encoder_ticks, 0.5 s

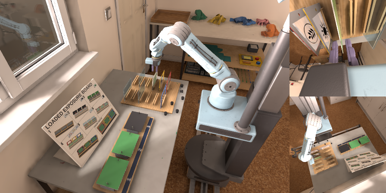R joints -14 46 -48 105 -120 -59 48, 539 -162 887, 0 0 -100, 100 2 0, 18. Torso joints 490. Base. Camera 238 1016 1665, 24 -72 -65, -95 -31 -1
1893,2571,1499,3238,684,1378,2599,18,490,0,0,2048

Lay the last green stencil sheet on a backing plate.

1896,2577,1503,3238,688,1383,2596,18,490,0,0,2048
